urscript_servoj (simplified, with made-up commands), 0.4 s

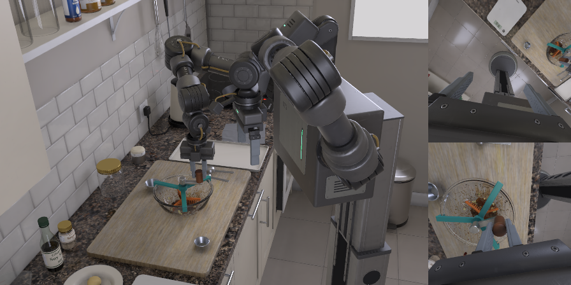R joints 107 35 -114 138 -71 -1 -60, 377 -239 169, 0 -1 -100, -94 35 -1, 26. L joints 146 26 -90 132 -68 53 -153, 303 138 464, 0 0 -100, 0 -100 0, 110. Torso joints 876. Base. Camera 578 1158 1063, -16 -86 -48, -98 21 -5
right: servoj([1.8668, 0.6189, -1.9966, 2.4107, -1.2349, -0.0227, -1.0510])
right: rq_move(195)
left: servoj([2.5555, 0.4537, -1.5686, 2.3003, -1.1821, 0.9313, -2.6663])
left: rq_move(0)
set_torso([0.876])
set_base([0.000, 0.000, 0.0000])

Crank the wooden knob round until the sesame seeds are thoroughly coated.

right: servoj([1.8410, 0.5104, -1.9688, 2.1029, -1.2273, 0.0700, -1.2326])
right: rq_move(254)
left: servoj([2.5564, 0.4505, -1.5698, 2.2946, -1.1840, 0.9327, -2.6700])
set_torso([0.875])
set_base([0.000, 0.000, -0.0002])
